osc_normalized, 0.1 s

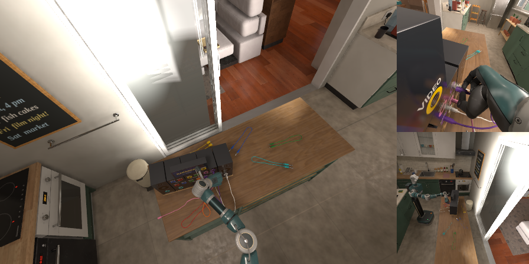R 786 -135 1066, 47 5 -88, 10 -99 0, 1, tips 16 35 106, 18 56 109, 6 45 62, -10 43 56, -22 42 51. Base. Camera 400 -138 2213, 54 4 -84, -14 -98 -14

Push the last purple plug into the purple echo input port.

[-0.023, -0.002, 0.000, 0.000, 0.000, 0.000, 0.99, -0.002, 0.013, -0.007, 0.000, -0.012, -0.006, 0.000, 0.000, 0.000, 0.000, 0.000, 0.000, 0.000, 0.000, 0.000, 0.000, 0.000, 0.000]
